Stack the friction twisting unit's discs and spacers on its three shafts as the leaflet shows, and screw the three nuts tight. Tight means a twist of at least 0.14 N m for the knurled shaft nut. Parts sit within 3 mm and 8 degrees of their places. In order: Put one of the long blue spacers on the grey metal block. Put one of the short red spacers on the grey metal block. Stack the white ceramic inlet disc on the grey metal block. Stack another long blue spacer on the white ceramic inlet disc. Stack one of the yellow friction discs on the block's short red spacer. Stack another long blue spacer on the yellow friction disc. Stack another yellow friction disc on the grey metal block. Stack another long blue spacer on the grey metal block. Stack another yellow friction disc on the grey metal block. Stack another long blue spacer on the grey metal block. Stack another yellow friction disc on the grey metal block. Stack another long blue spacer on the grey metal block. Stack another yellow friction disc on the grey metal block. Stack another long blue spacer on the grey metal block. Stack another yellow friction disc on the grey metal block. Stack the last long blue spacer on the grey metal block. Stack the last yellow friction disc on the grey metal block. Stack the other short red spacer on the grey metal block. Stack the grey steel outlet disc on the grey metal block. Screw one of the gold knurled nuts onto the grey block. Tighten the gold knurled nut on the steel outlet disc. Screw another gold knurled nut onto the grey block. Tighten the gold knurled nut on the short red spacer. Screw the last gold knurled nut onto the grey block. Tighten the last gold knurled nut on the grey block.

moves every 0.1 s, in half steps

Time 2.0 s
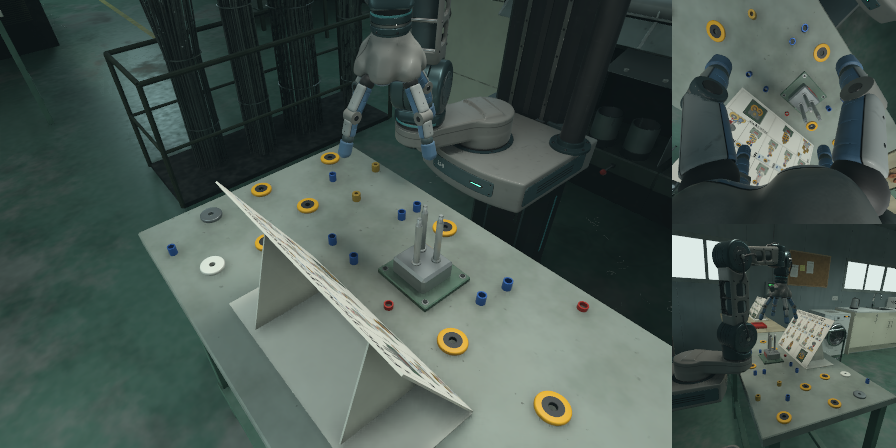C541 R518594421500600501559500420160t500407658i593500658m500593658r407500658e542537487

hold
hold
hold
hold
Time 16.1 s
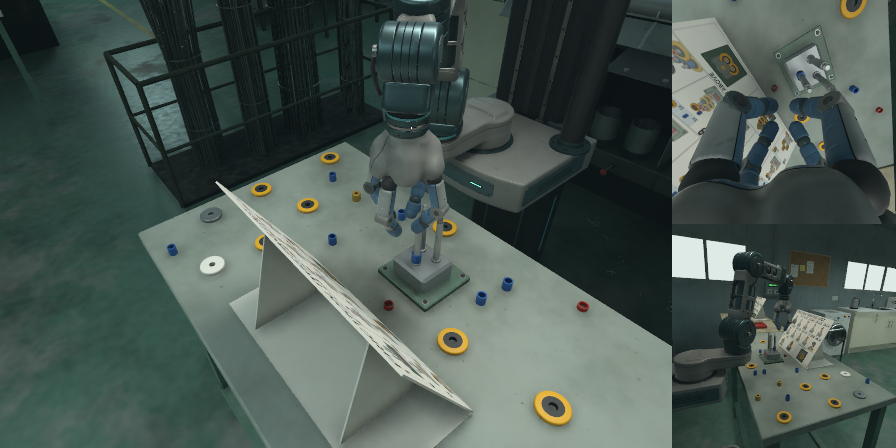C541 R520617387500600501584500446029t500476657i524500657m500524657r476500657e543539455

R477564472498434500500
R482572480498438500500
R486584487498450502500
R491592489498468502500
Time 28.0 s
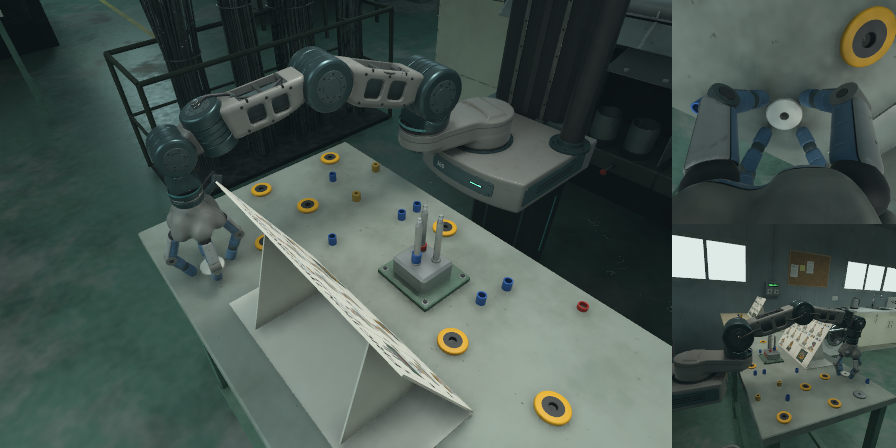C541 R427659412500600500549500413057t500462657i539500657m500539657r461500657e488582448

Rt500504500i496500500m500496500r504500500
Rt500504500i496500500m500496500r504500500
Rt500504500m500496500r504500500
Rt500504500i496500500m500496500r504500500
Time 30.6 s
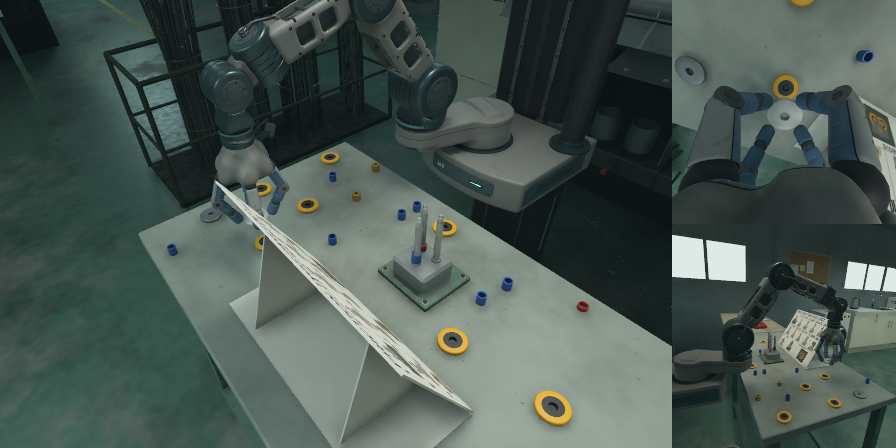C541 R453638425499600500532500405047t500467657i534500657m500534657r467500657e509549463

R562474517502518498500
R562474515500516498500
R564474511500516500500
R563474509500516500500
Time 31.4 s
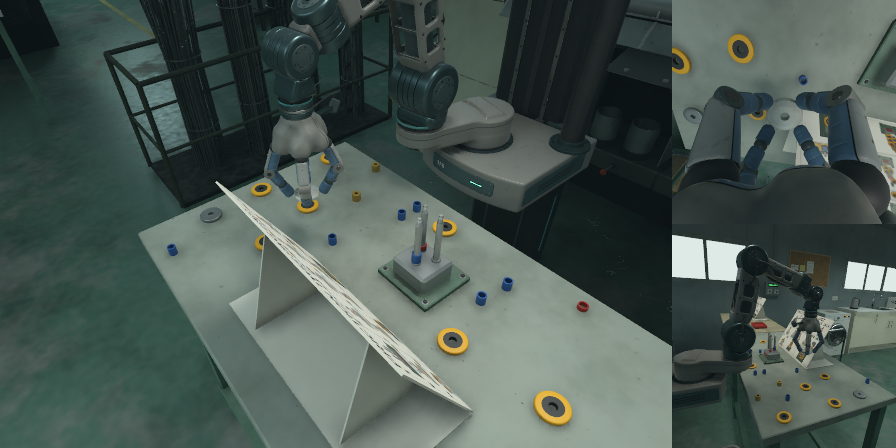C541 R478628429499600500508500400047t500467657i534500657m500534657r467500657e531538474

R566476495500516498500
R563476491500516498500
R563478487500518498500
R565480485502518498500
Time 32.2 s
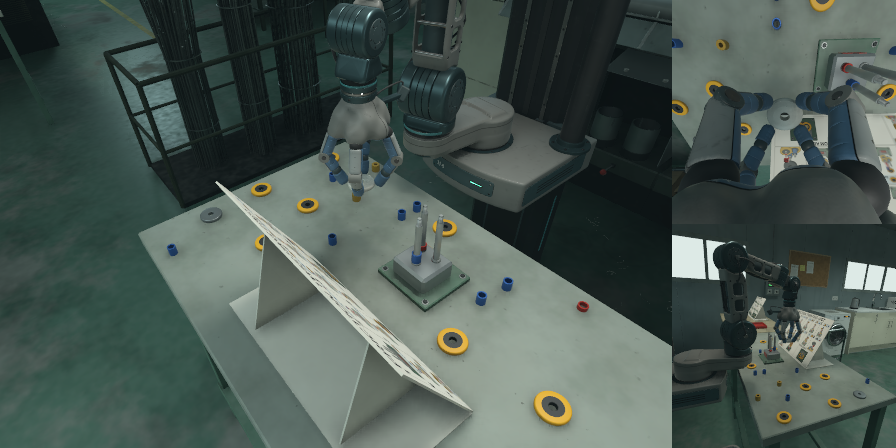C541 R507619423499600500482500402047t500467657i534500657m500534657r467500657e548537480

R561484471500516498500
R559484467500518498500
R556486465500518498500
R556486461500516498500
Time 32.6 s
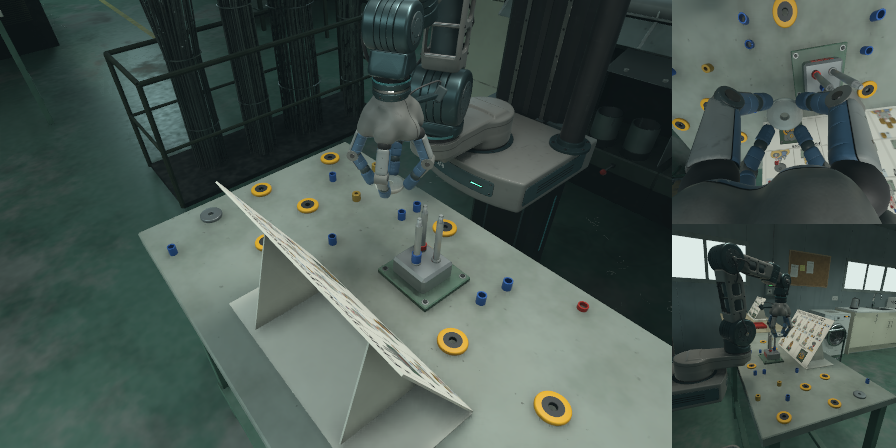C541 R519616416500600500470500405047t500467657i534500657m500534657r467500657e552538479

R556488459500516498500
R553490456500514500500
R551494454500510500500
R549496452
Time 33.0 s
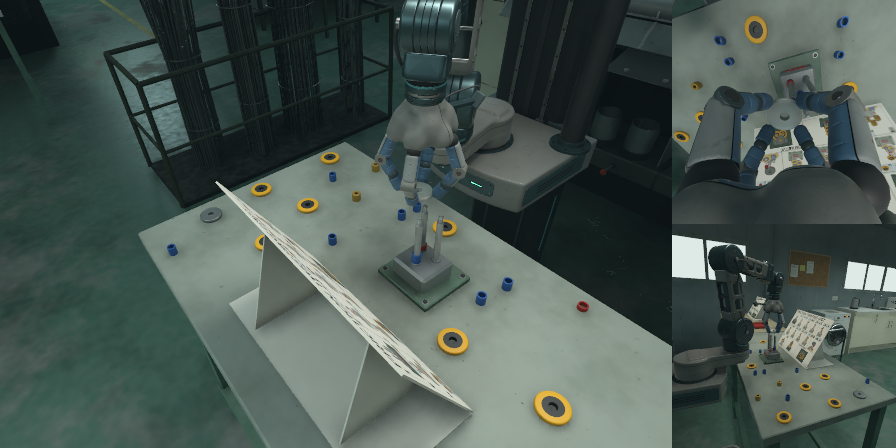C541 R531614406499600500461500408047t500467657i534500657m500534657r467500657e555538474

R545502453
R537512456
R530520462
R518514478
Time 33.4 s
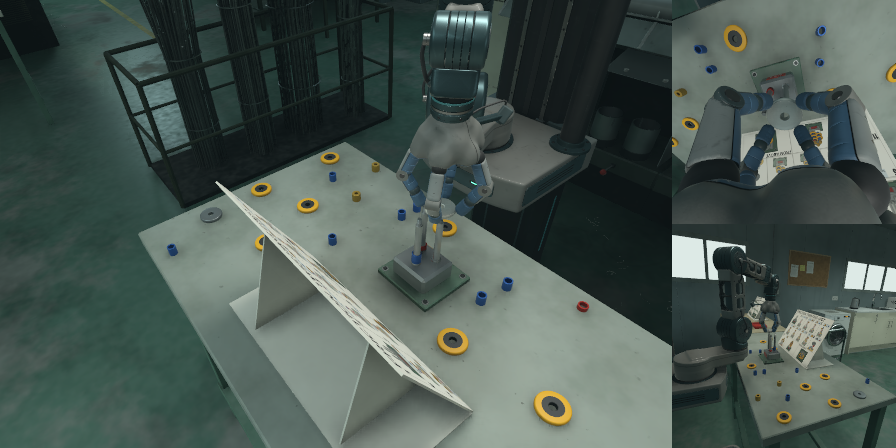C541 R538617398500600500461500408047t500467657i534500657m500534657r467500657e556537467

hold
Rt500504498i495499498m501496499r504499499
R498500502
hold
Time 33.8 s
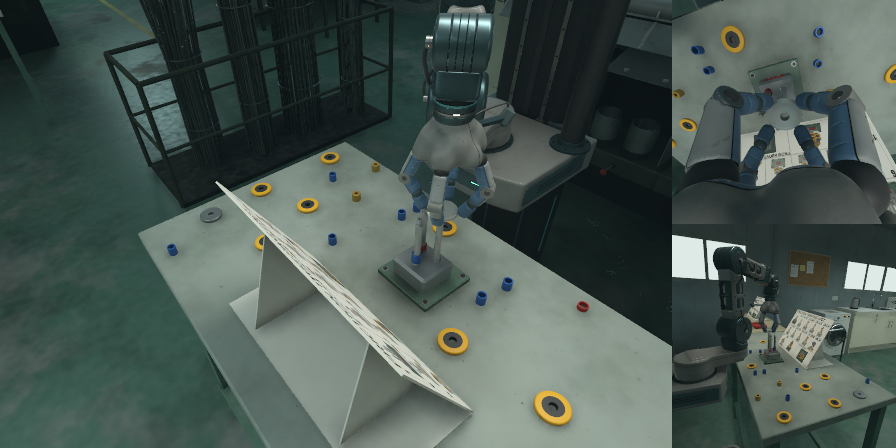C541 R538617397500600500461500408047t500467657i534500657m500534657r467500657e556537466

R498504500
R498512500500502500500
R498520500
R498522502
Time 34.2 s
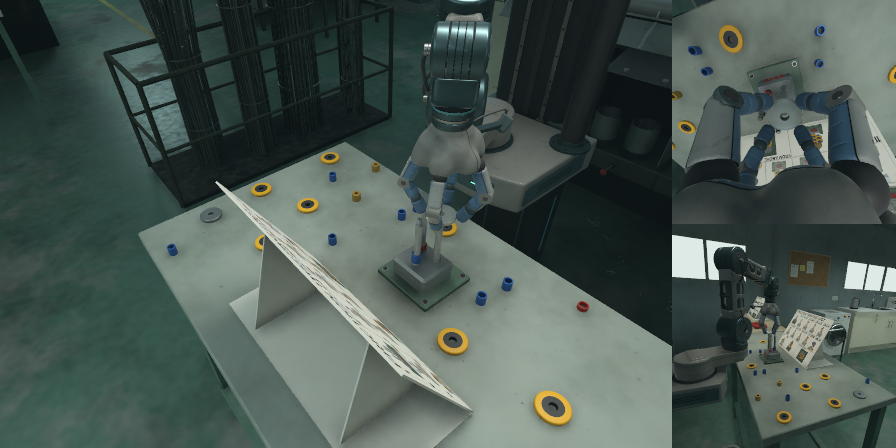C541 R538620397500600500461500408047t500468657i534500657m500534657r467500657e556537465

R500520502
R500520500
R500524498
R500534500
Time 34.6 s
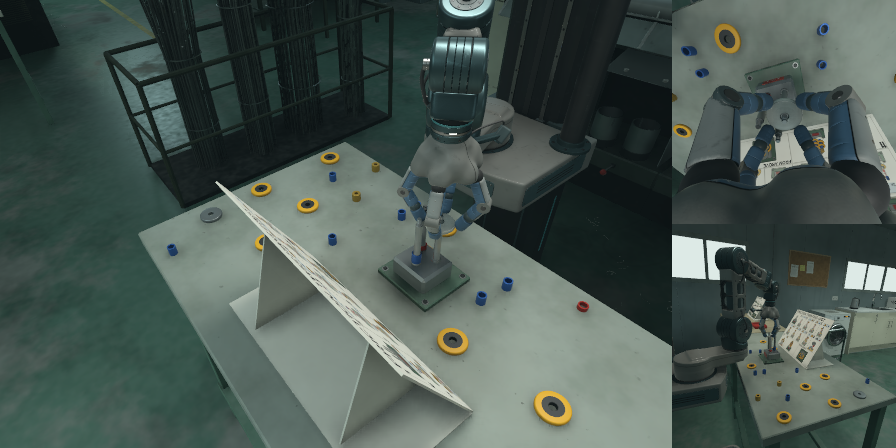C541 R538624397500600500461500408047t500467657i534500657m500534657r467500657e555537464

R500546500
R500554500
R500558500
R500558500
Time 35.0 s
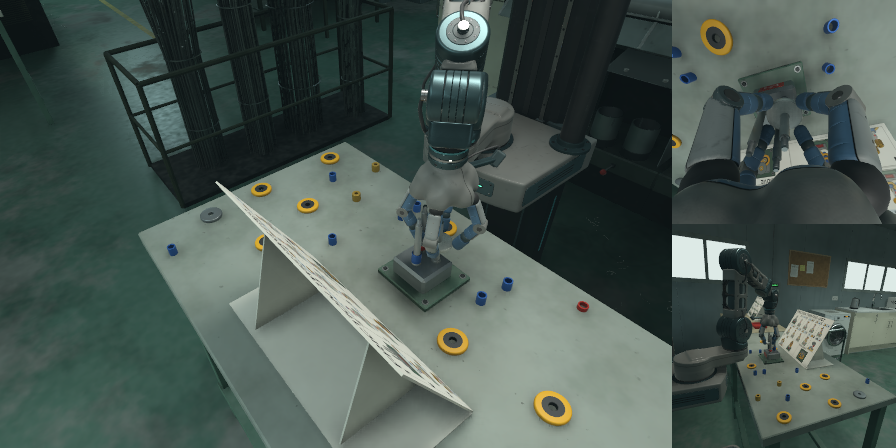C541 R538637397500600500461500408047t500467657i534500657m500534657r467500657e554537460

R500552500
R500540500
R500526500
hold
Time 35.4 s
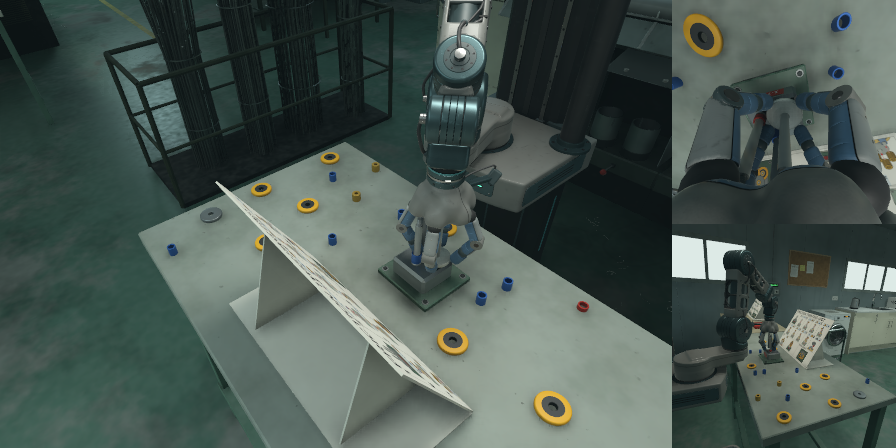C541 R538644397500600500461500408047t500467657i534500657m500534657r467500657e553538455

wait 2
Rt500502500i496500499
R498498500t500501500i499500500m500499500r501500500
R498496500t500499500i501500500m500501500r499500500
R500490500t500498500i502500500m500502500r498500500
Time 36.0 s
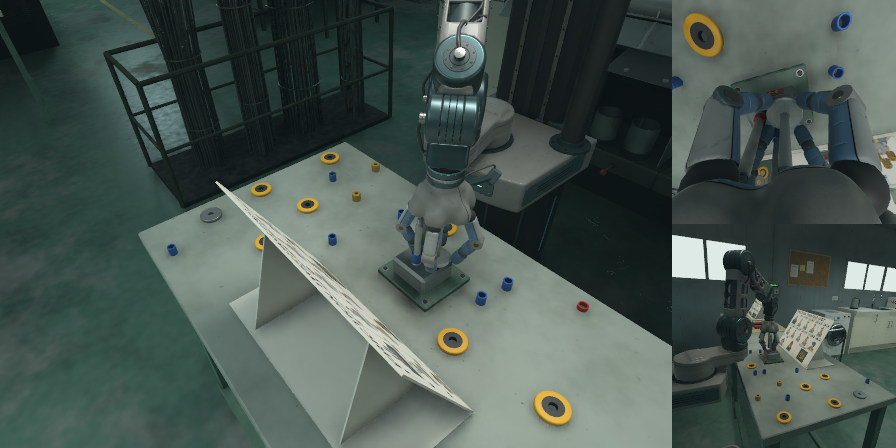C541 R538644397500600500461500408049t500466657i535500657m500535657r467500657e553538455

R500466500m500502500r498500500
R500442500t500498500r497500500
R500418502t500498500
R500406500i501500500m500501500r498500500
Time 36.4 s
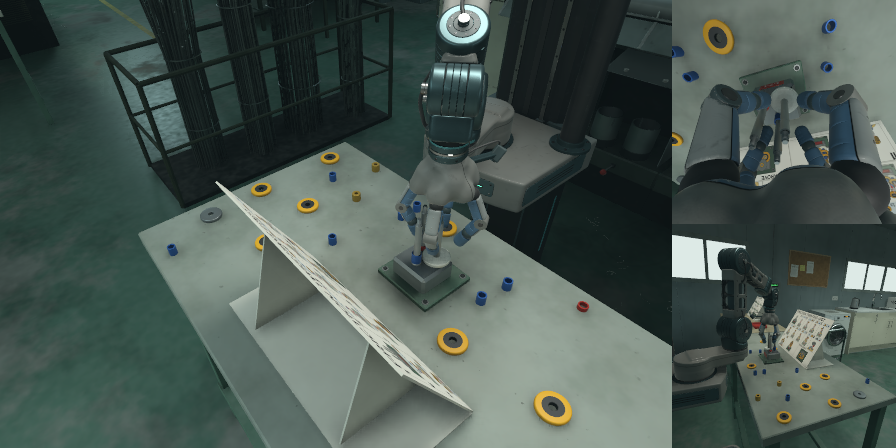C541 R538630397500600499461499408053t500464657i536500657m500536657r464500657e555537461

R502398500
R508402499t500499500
R533426492
R563460485
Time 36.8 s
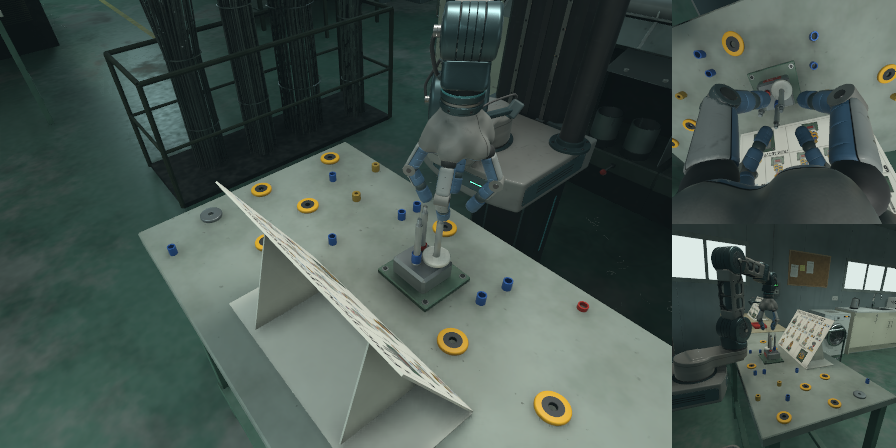C541 R542613397500600499460499408055t500463657i537500657m500537657r463500657e557537467

R578508481
R579548483
R571572486
R563580487
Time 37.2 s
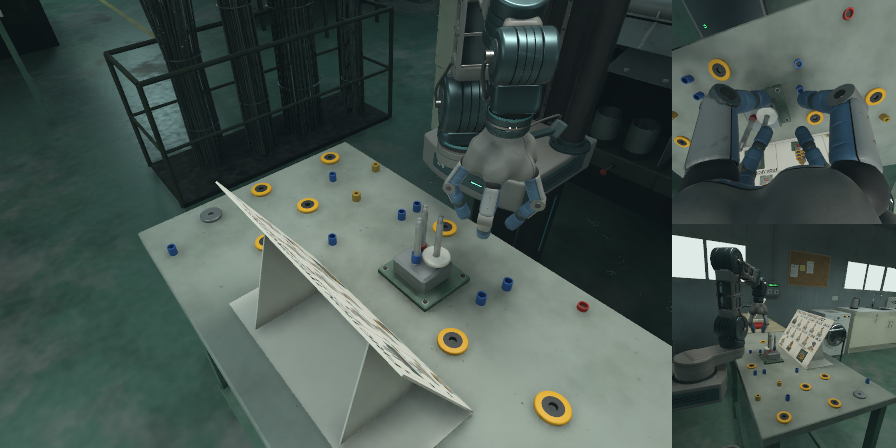C541 R556621393499600500460500408055t500463657i537500657m500537657r463500657e561537463

R557586487
R551590488
R543592491
R535588492
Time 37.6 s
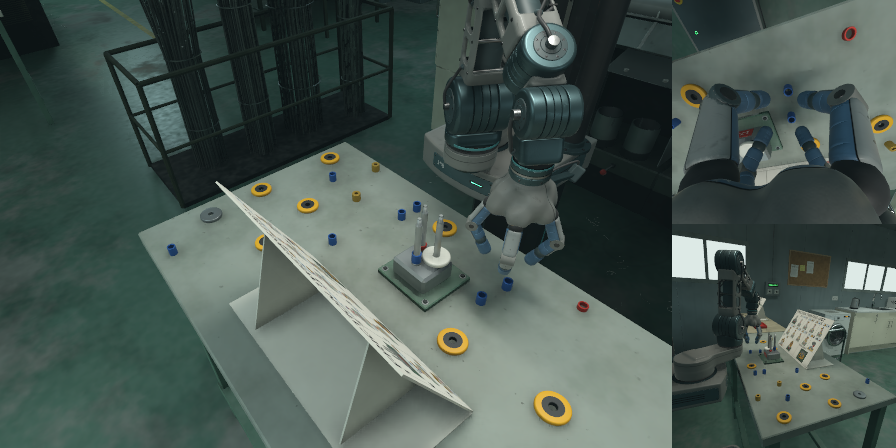C541 R568642391499600501460500408055t500463657i537500657m500537657r463500657e564537453

R524576495
R512558499
R504532500
R502510500
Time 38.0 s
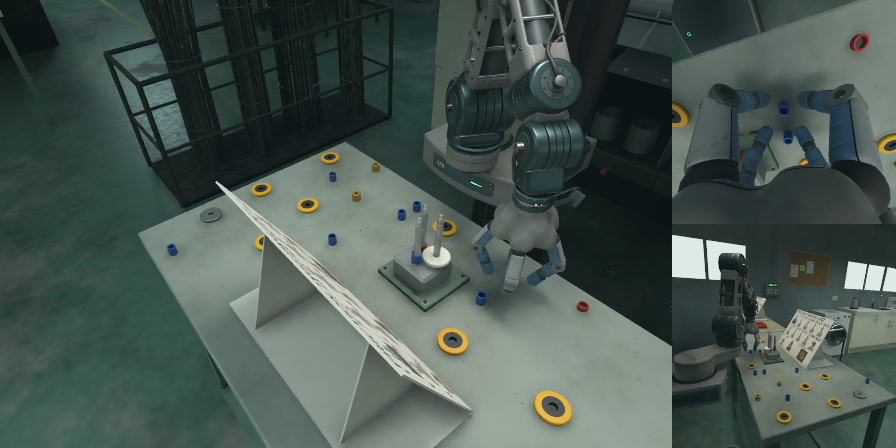C541 R571652390499600500461500408055t500463657i537500657m500537657r463500657e566538444

hold
hold
R498500500
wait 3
R498502502
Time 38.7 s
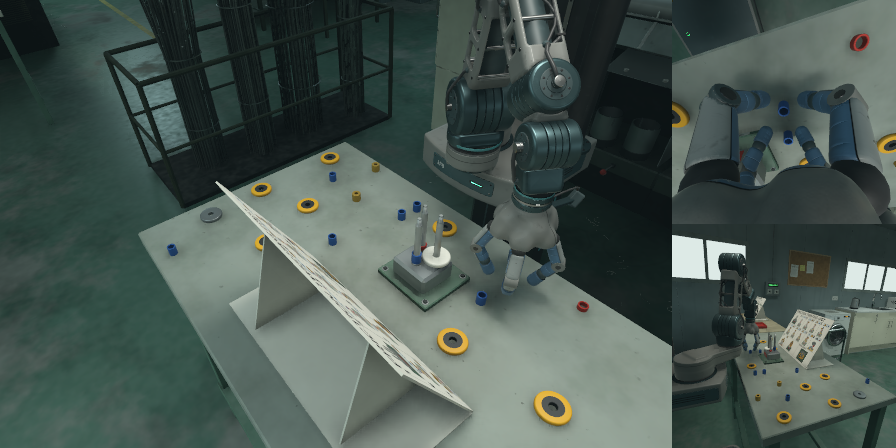C541 R571652390500600500461500408055t500463657i537500657m500537657r463500657e566538444

hold
R500500500
hold
hold
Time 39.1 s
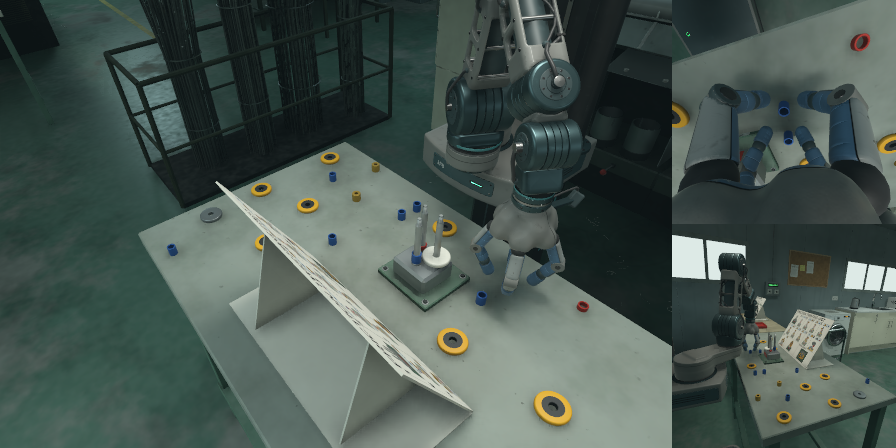C541 R570652390500600500461500408055t500463657i537500657m500537657r463500657e566538444

R498512500t500511500i489500500m500489500r511500500
R498526500
R498528498t500511500i489500500m500488500r512500500
R500518498t500511500i489500500m500488500r512500500
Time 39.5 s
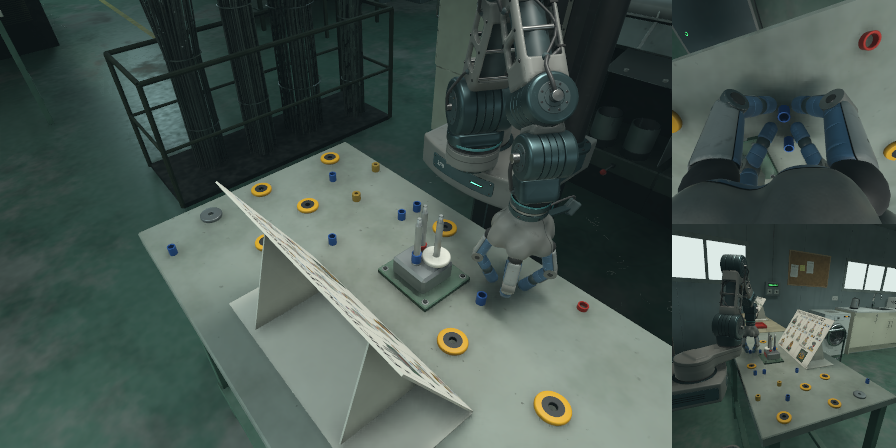C541 R570657390500600500460500408031t500475657i526500657m500525657r475500657e567539440

R500508500t500510500i489500500m500489500r511500500
Rt500504498i493500497m500492497r508500497
Rt500503500i497500500m500496500r504500500
Rt500505498i493500497m500492496r508500496
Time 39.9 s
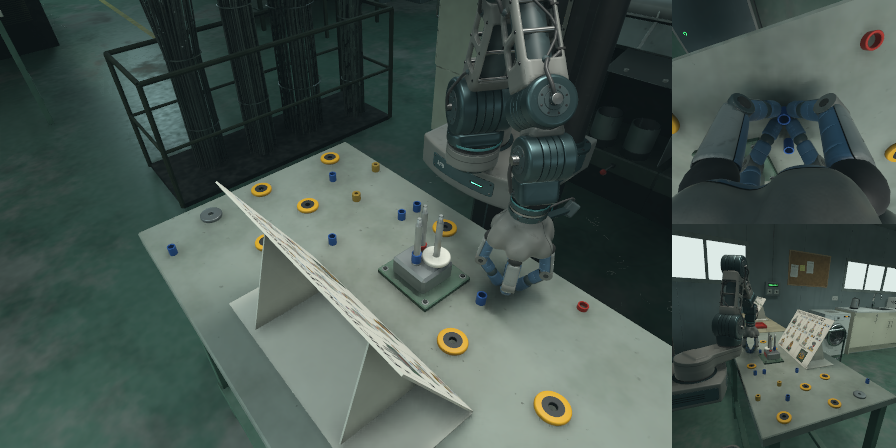C541 R570657390500600500461500408016t500482657i518500656m500517657r483500657e567540440

Rt500512494i482500491m500482490r518500490
Rt500518489i473500483m500472482r527500482
Rt500517491m500474484r526500484
Rm500474483
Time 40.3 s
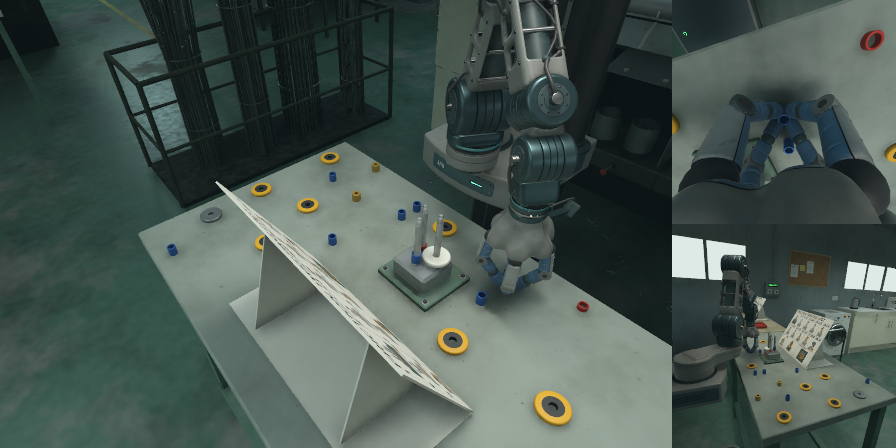C541 R570657390500600500461500408011t500485655i516500656m500515656r485500656e567540440

hold
Rt500516491
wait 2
R500496500
R500492500
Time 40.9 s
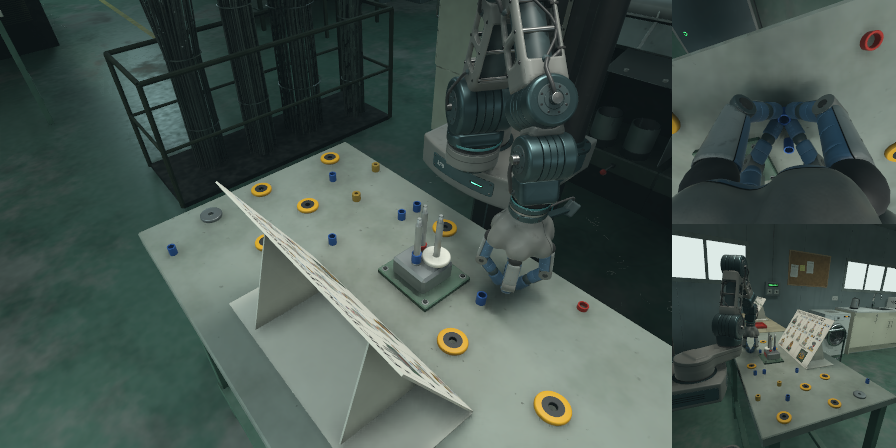C541 R570657390500600500461500408011t500484656i516500656m500515656r485500656e567539440

R500488500
R500482500
R498470500
R496454502
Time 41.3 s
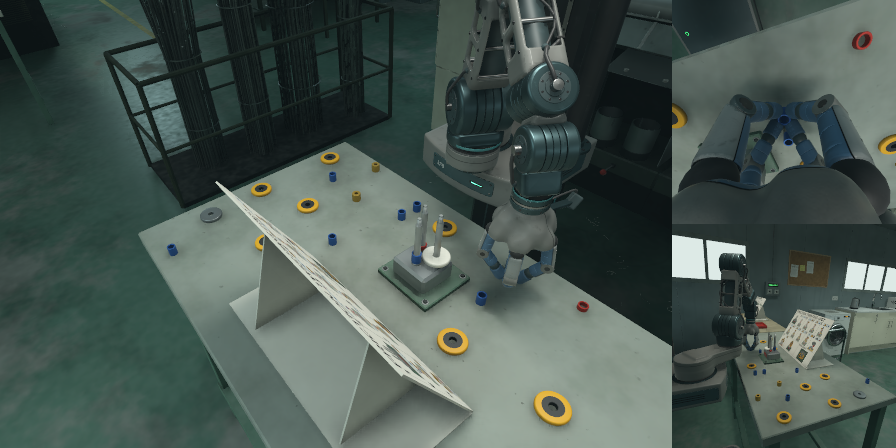C541 R570652390500600500461500408011t500484656i516500656m500515656r485500656e566539443

R490434503
R482420504
R470412505
R461410508
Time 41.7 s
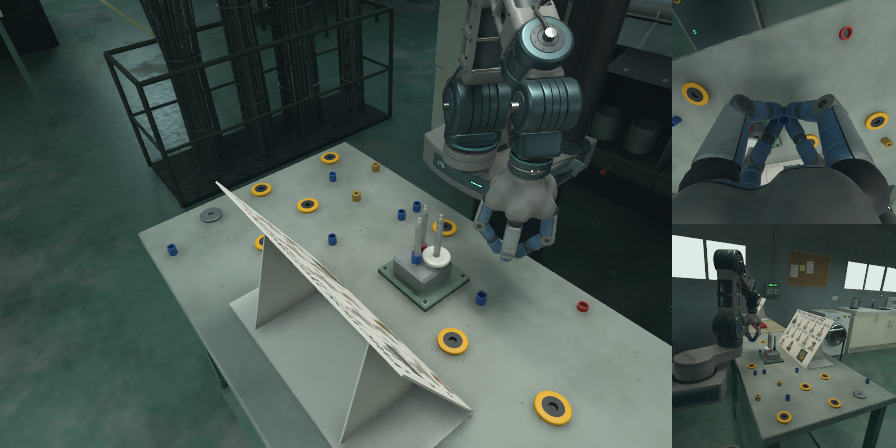C541 R566635391500600499461499408011t500484656i516500656m500515656r485500656e564537455

R449414512
R439420513502500500500
R431428514
R425434517
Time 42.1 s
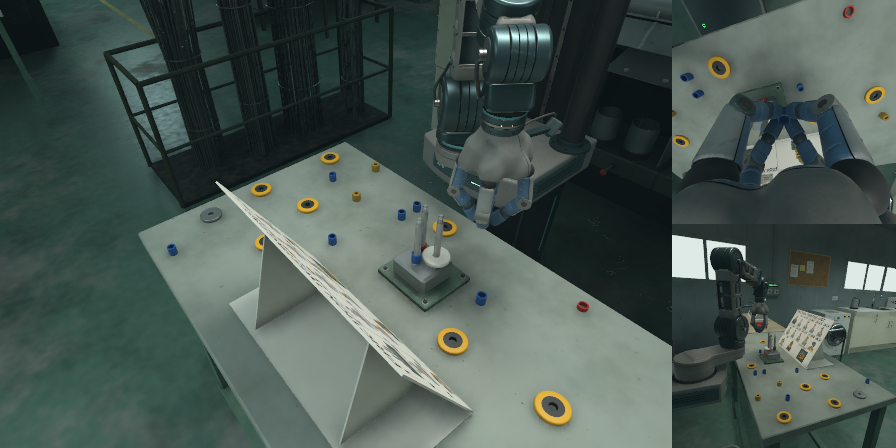C541 R553618394500600499461500408011t500484656i516500656m500515656r485500656e561537464

R421448517
R421466517
R441496513
R465520508
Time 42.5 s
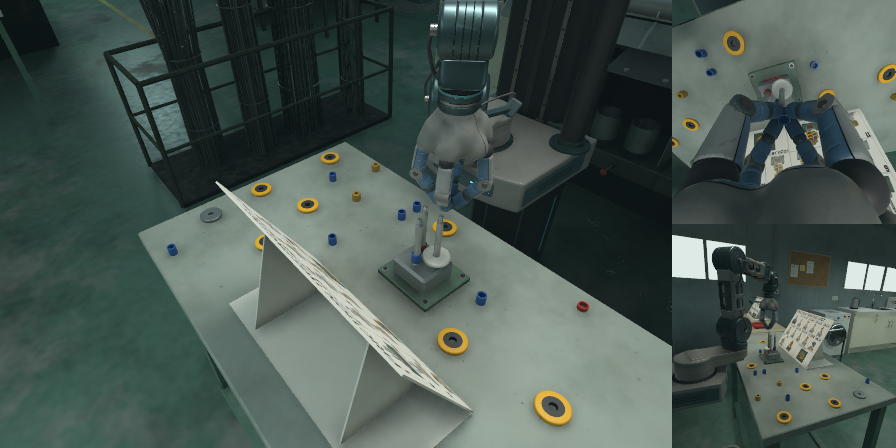C541 R540613397500600500461500408011t500484656i516500656m500515656r485500656e557537466

R484522504
hold
hold
hold
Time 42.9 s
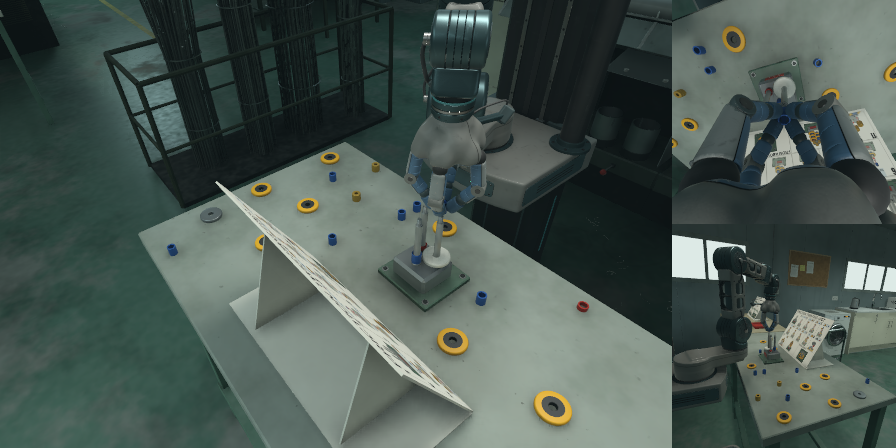C541 R538616397500600500461500408011t500484656i516500656m500515656r485500656e556537466

hold
hold
hold
R502500500
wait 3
R498508500
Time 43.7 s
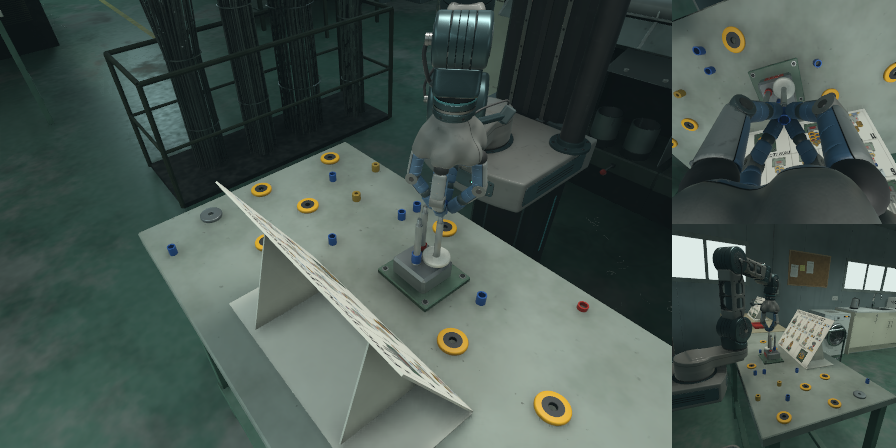C541 R538616397500600500461500408011t500484656i516500656m500515656r485500656e556537466

R498516502i474501483r525501484
R498520502
R500522500
R500522500
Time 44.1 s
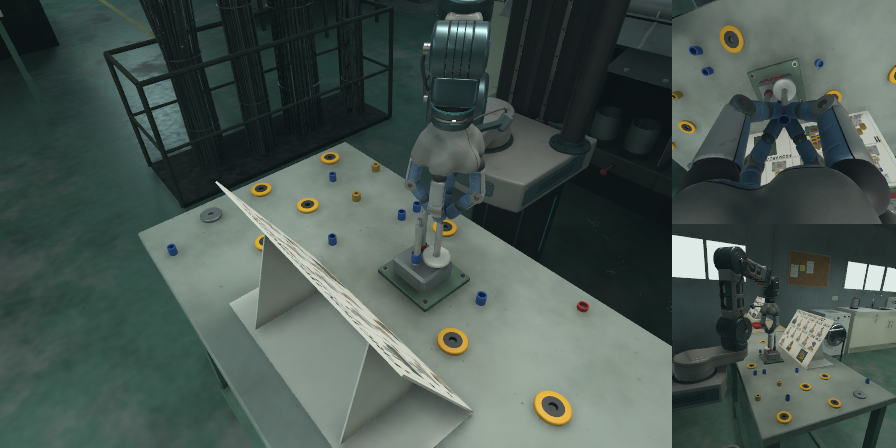C541 R538619398500600500461500408011t500484656i516500656m500515656r485500656e556537465

R500524500i474501483r525501484
R500534500i474501483r525501484
R500550500i474501483m500474484r525501484
R500562500i474501483r525501484
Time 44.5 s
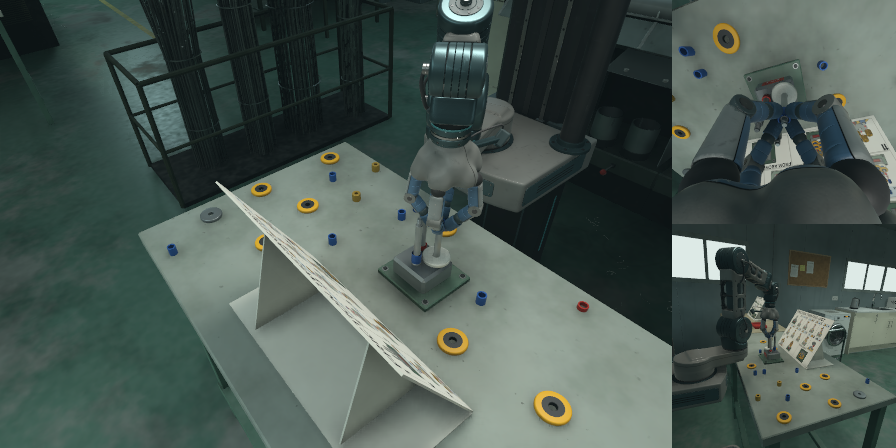C541 R538627397500600500461500408011t500484656i516500656m500515656r485500656e555537463

R500566500i474501483r525501484
R500558502i474501483r525501484
R500546502i474501483r525501484
R500526500i474501483r525501484
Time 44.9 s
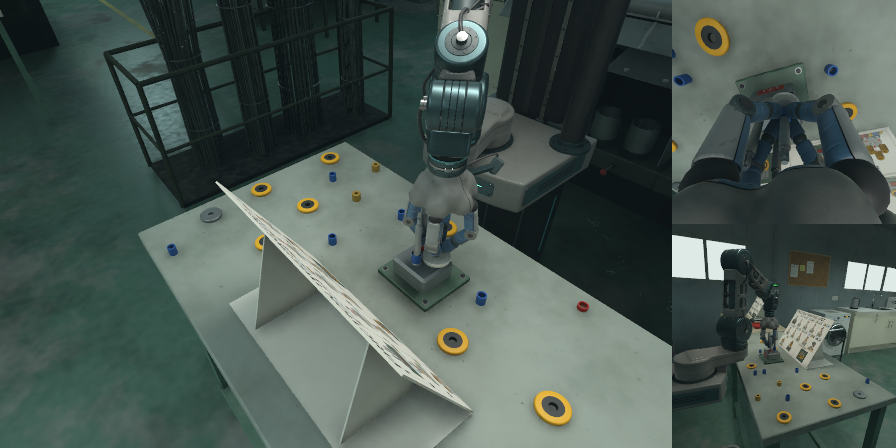C541 R538640397500600500461500408011t500484656i516500656m500515656r485500656e554537457

Ri474501483r525501484
Ri474501483r525502484
Ri474502483r525502484
Ri474502483r525502484
Rt500508496i486501493m500486493r513501493
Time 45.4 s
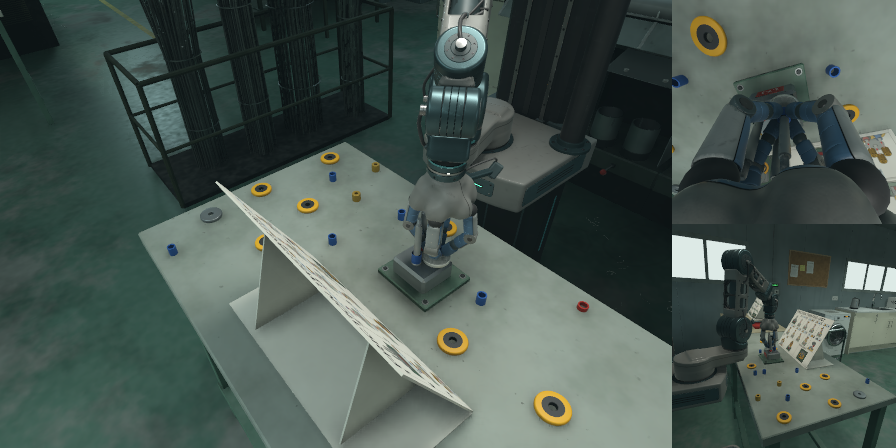C541 R538641397500600500461500408011t500484656i516500656m500515656r485500656e554537457

R500498500t500499500i501500500m500499500r501500500
R500496500t500498500i502500500m500502500r498500500
R500494500t500496500i504500500m500504500r496500500
R500478500t500490500i510500500m500512500r488500500
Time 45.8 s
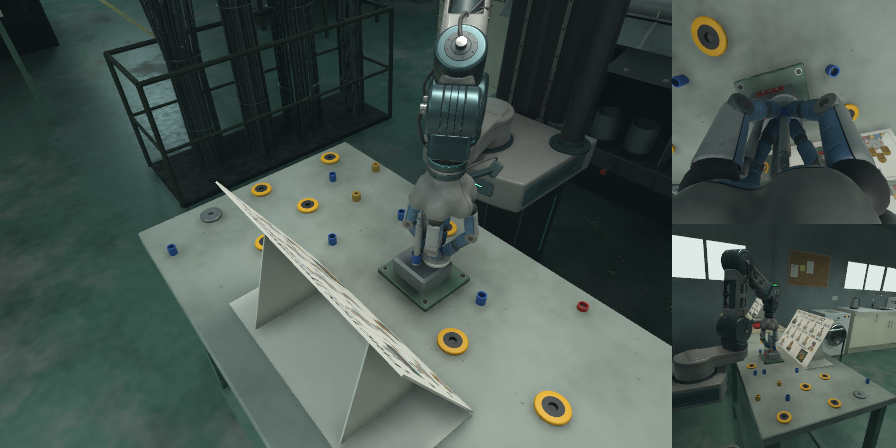C541 R538640397500600500461500408017t500481656i519500656m500518657r482500656e554537457

R500450500t500476501i524500501m500525500r475500500
R500424502t500478501r477500501
R500404502
R500394504500498500500i506500500m500506500
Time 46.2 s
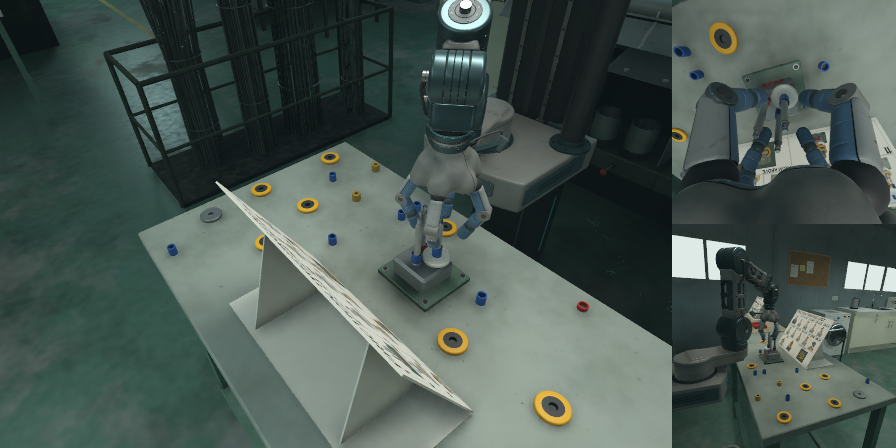C541 R538626398500600499461499408064t500458657i541500657m500541657r459500657e556537464

R503392510502496500500
R512418533502492500500
R522464566502486500500i501500500
R528514585502482500500
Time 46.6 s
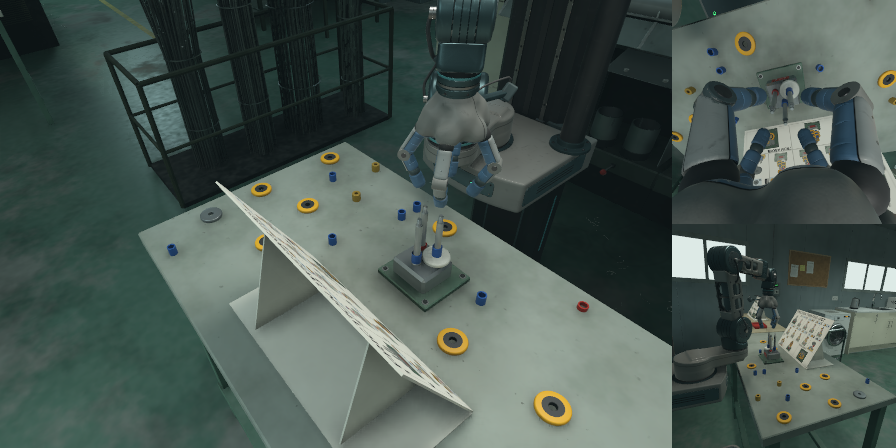C541 R540609404500600499466499406067t500457657i543500657m500543657r457500657e558538475

R528550585502482498500
R527574575502482498500
R524584570502482500500
R518578556502484500500e473514547
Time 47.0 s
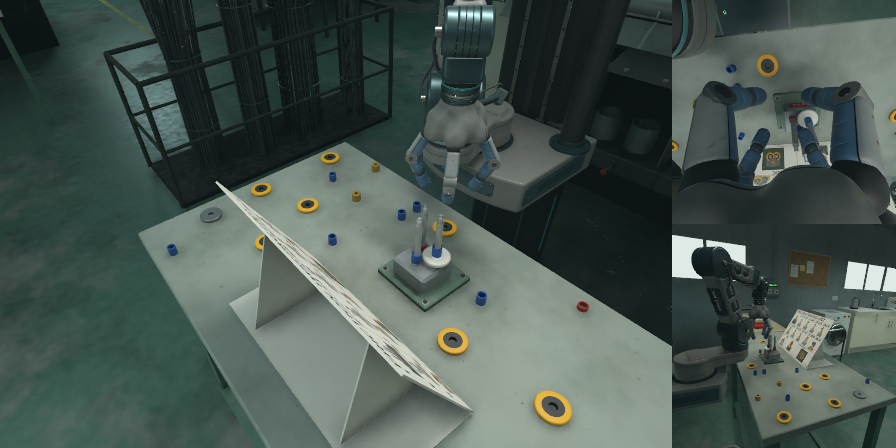C541 R545621419500600500477500403067t500457657i543500657m500543657r457500657e559543491

R510560537500488500500e435496528
R505546526500492498500e419480509
R507542523500492498500e431478498
R511544523500492498500e450480490
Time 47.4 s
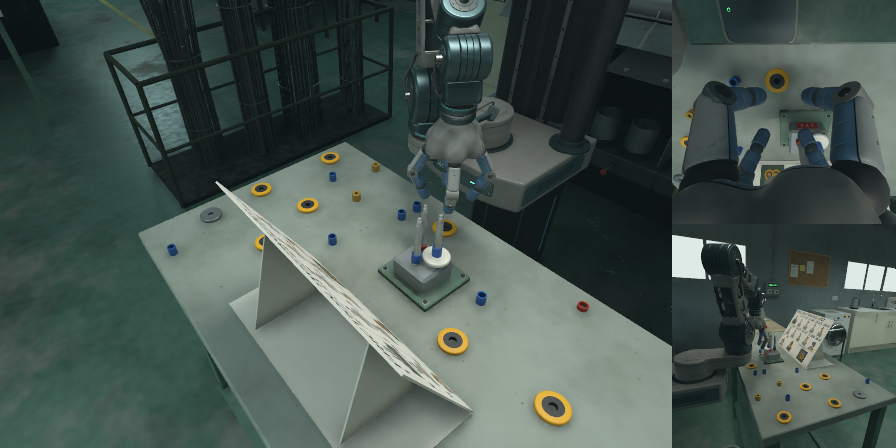C541 R547633427500600500485500401067t500456657i543500657m500543657r457500657e545540494

R511562523500488498500e465480474
R509584525500486498500e479482456
R506584519e494492448
R503568510e503500453
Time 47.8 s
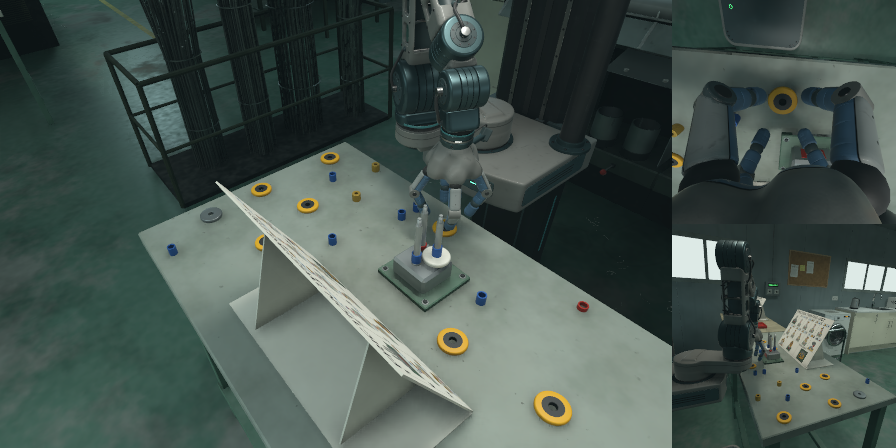C541 R549650432500600500494500400067t500456657i543500657m500543657r457500657e540537485

R502538502
R500514502
hold
hold
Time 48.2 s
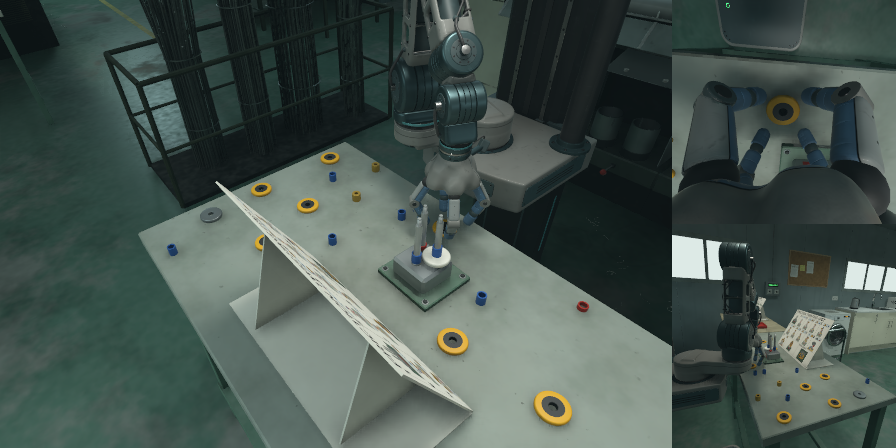C541 R550655433500600500494500400067t500456657i543500657m500543657r457500657e541537482

hold
R498510498t500504500i495500500m500496500r505500500
R496520500500498502500
R496520500t500504500r505500500
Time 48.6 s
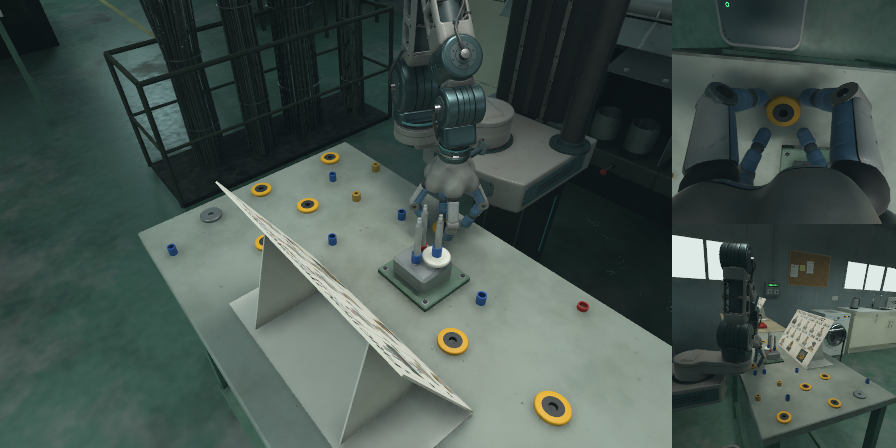C541 R549657433500600500494500400062t500459657i540500657m500540657r460500657e541538480

R498514500500500500500t500504500i496500500m500496500r505500500
R500508500t500504500i496500500r505500500
Rt500504500i496500500m500496500r505500500
Rt500504500i496500500m500496500
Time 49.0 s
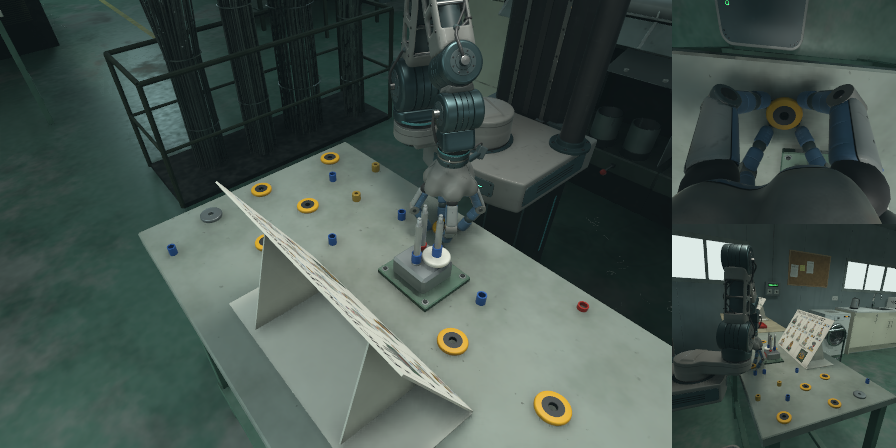C541 R549659433500600500494500400052t500465657i536500657m500536657r465500657e541538478

Rt500504500i496500500r504500500
Rt500504500i496500500m500497500r504500500
Rt500499500i499500500m500501500r501500500
Rt500502499i495500498m500496499r505500498
hold
Ri496500499r504500499
hold
R500500500
R500496500
R500494500
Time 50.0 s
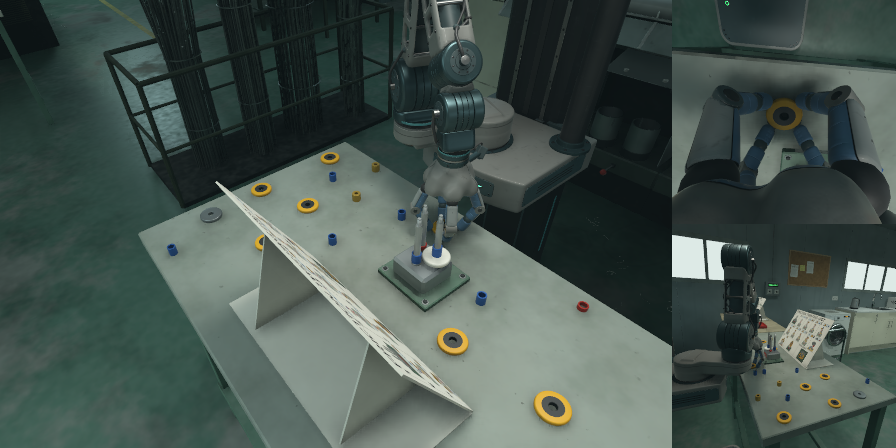C541 R549659433500600500494500400048t500466657i534500657m500533657r467500657e541538478

R500490500
R500488500e496504517
R500482500e496502521
R500468500e497498530
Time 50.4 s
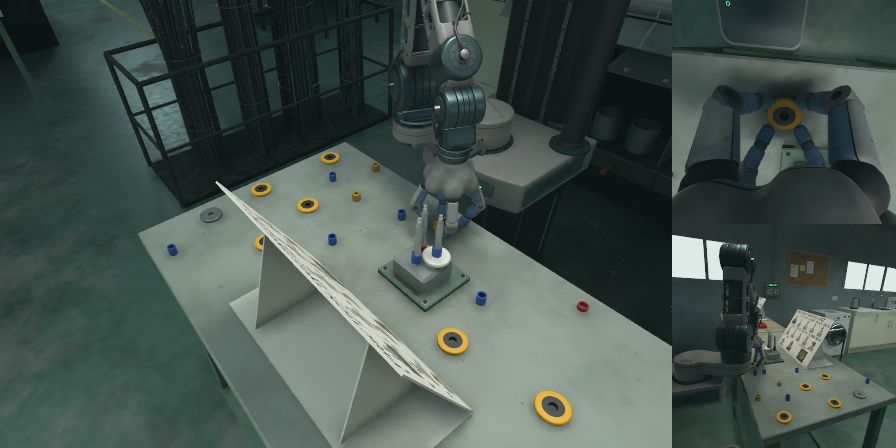C541 R549656433500600500494500400048t500466657i534500657m500533657r467500657e541538481

R500452496e496496539
R497444494502496500500e499498542
R493438493500494500500e496498537
R490436485500494500500
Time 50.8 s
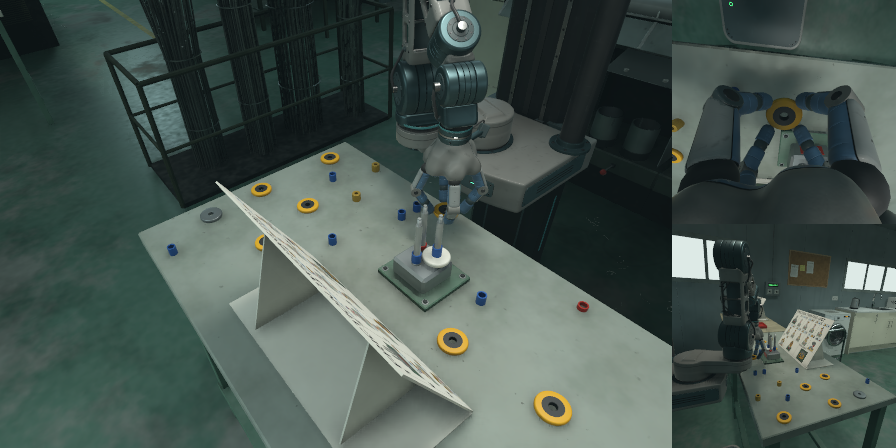C541 R548644431500600499496499400048t500466657i534500657m500533657r467500657e540538490

R488436479502494502500
R485438476502492502500
R485442472500492500500
R480444468500492500500e495498493
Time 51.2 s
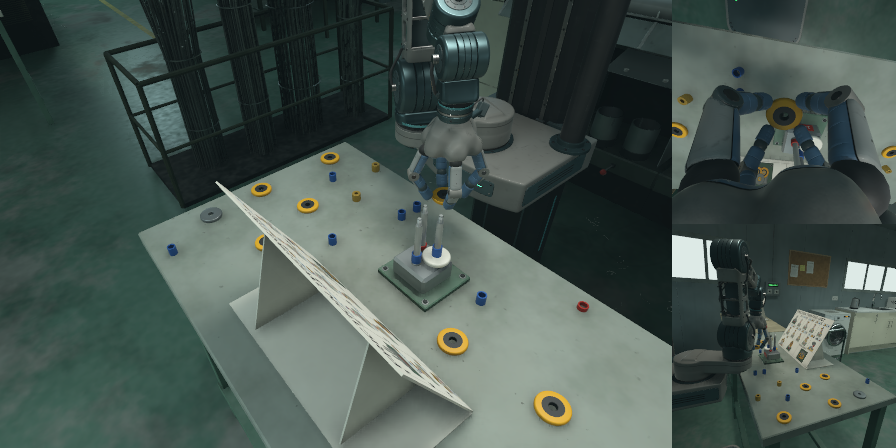C541 R546631427500600500502500400048t500466657i534500657m500533657r467500657e540538493

R478446464500492500500
R478450464500492500500
R477454458500494500500
R475458455500494500500
